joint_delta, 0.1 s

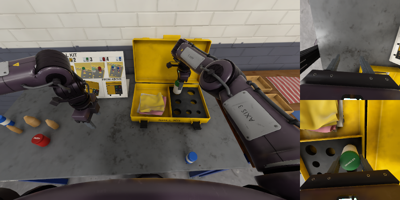R joints 90 -3 -144 19 -65 50 35, 683 -191 102, 1 0 -100, 100 -2 1, 55. L joints 113 62 -112 126 -83 8 61, 387 247 172, 0 0 -100, 100 -2 0, 60. Torso joints 783. Base. Head 0 52. Camera 133 1 638, 62 0 -79, 0 -100 0

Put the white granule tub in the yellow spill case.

R498498495495500504500495 B500500500
